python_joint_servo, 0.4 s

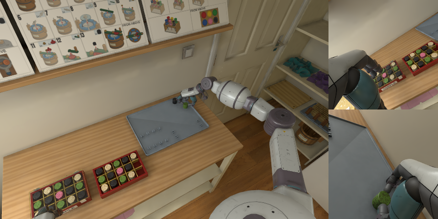R joints 126 49 -99 66 117 -51 -38, 937 -361 29, 3 3 -100, 71 70 4, 15, tips 24 32 133, 26 82 135, 9 53 88. L joints 98 115 -28 133 108 -77 30, 425 450 331, 0 -1 -100, -100 -1 0, 119, tips 21 14 152, 30 -130 154, 6 -130 154. Torso joints 324. Base. Camera 199 222 1024, 58 -32 -75, -47 -88 1
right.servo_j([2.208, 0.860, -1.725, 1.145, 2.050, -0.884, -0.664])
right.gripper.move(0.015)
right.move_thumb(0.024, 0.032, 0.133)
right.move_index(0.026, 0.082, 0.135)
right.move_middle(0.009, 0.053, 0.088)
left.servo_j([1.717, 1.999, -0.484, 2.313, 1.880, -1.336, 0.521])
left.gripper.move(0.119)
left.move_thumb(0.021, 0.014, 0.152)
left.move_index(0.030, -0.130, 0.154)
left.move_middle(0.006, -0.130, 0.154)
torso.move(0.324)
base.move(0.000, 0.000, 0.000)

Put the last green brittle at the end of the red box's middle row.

right.servo_j([2.248, 0.869, -1.713, 1.175, 2.025, -0.919, -0.616])
right.gripper.move(0.000)
right.move_thumb(0.024, 0.035, 0.132)
right.move_index(0.026, 0.078, 0.134)
right.move_middle(0.009, 0.054, 0.083)
left.servo_j([1.719, 2.001, -0.486, 2.314, 1.882, -1.335, 0.519])
